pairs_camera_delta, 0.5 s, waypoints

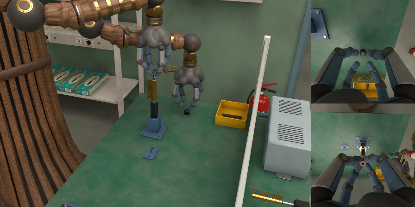R -5 -128 1224, 0 86 50, 90 -22 38, 14, tips 0 -17 177, 17 0 178, 0 17 178, -17 0 178. L 145 -8 1454, -1 86 50, -45 -45 77, 39, tips 0 29 179, 30 0 179, 0 -29 179, -30 0 179. Camera 1550, -1 -86 -50

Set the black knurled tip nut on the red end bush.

R: position x=+1 y=+1 z=+2 rotation rx=+0.1 ry=+0.0 rz=-0.1 grip=-14 thumb thumb_x=-2 thumb_y=+18 thumb_z=-11 index index_x=-26 index_y=+1 index_z=-17 middle middle_x=-2 middle_y=-23 middle_z=-15 ring ring_x=+28 ring_y=-3 ring_z=-19 | L: position x=+0 y=+10 z=+6 rotation rx=+0.1 ry=+0.4 rz=-0.1 grip=+1 thumb thumb_x=+0 thumb_y=+0 thumb_z=+0 index index_x=-1 index_y=+0 index_z=+0 middle middle_x=+0 middle_y=+0 middle_z=+0 ring ring_x=+0 ring_y=+0 ring_z=+0
